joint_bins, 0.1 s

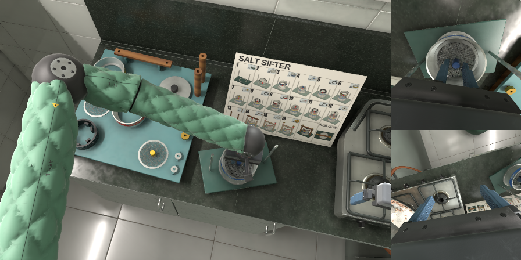R joints 103 82 -104 131 -89 88 -131, 549 -424 304, 0 0 -100, 0 100 0, 110. L joints 92 18 -116 106 83 -65 92, 651 -77 84, 1 0 -100, -4 100 0, 30. Torso joints 803. Camera 333 3 1088, 37 9 -93, 24 -97 0

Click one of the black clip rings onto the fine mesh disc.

129 128 129 128 129 129 128 255 133 131 131 132 133 125 128 70 125
